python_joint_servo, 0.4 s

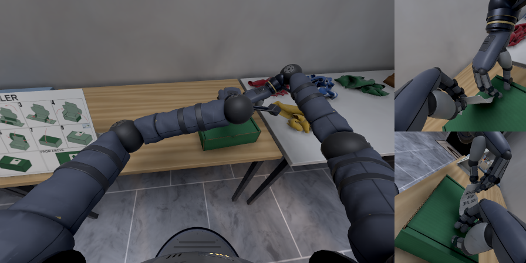R joints 66 32 -45 53 103 -97 -81, 605 -214 874, -3 20 -98, -17 97 20, 14, tips 15 33 125, 21 62 125, 4 62 125, -13 62 121, -27 64 110. L joints 71 -1 -74 95 10 -93 73, 573 -132 942, 41 -4 -91, -91 9 -41, 0, tips 14 -43 123, 21 -52 124, 5 -52 125, -12 -46 121, -28 -49 109. Torso joints 594. Base. Head 0 49. Camera 127 0 1303, 66 0 -75, 0 -100 0
right.servo_j([1.160, 0.555, -0.783, 0.931, 1.806, -1.700, -1.421])
right.gripper.move(0.014)
right.move_thumb(0.015, 0.033, 0.125)
right.move_index(0.021, 0.062, 0.125)
right.move_middle(0.004, 0.062, 0.125)
right.move_ring(-0.013, 0.062, 0.121)
right.move_little(-0.027, 0.064, 0.110)
left.servo_j([1.239, -0.021, -1.294, 1.650, 0.182, -1.629, 1.270])
left.gripper.move(0.000)
left.move_thumb(0.014, -0.043, 0.123)
left.move_index(0.021, -0.052, 0.124)
left.move_middle(0.005, -0.052, 0.125)
left.move_ring(-0.012, -0.046, 0.121)
left.move_little(-0.028, -0.049, 0.109)
torso.move(0.594)
base.move(0.000, 0.000, 0.000)
head.move(0.001, 0.849)

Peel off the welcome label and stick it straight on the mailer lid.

right.servo_j([1.152, 0.550, -0.784, 0.914, 1.806, -1.698, -1.435])
right.gripper.move(0.018)
right.move_thumb(0.016, 0.028, 0.126)
right.move_ring(-0.013, 0.063, 0.122)
left.servo_j([1.255, -0.012, -1.343, 1.671, 0.037, -1.608, 1.319])
left.move_thumb(0.013, -0.050, 0.121)
left.move_index(0.021, -0.047, 0.123)
left.move_middle(0.005, -0.047, 0.123)
